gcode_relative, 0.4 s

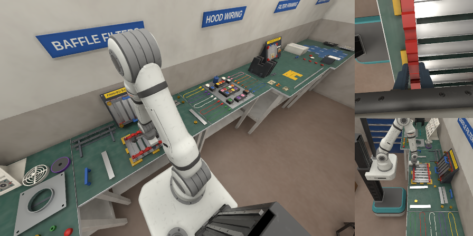R 372 38 64, 0 0 -100, 100 0 0, 19. Base. Camera -12 107 769, 53 -36 -77, -56 -83 0

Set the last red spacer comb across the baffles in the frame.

G91 G1 X0.7 Y0.0 Z-3.9 A0.0 B0.0 C0.0 S12.9
